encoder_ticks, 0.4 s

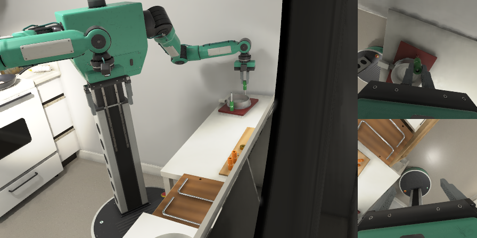R joints 98 39 -92 118 -83 90 -101, 485 -125 370, 0 0 -100, 0 -100 0, 110. L joints -47 30 67 98 54 -97 86, 71 746 123, -1 0 -100, 74 67 -1, 18. Torso joints 794. Base. Camera 1375 -326 724, -81 39 -43, 48 87 -11
3160,2490,1004,3387,1101,3072,897,110,1510,2391,2815,3168,2664,944,3023,18,794,0,0,2048

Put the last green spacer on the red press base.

3159,2490,1004,3387,1100,3071,896,110,1531,2378,2761,3120,2635,1009,3007,0,795,0,0,2048
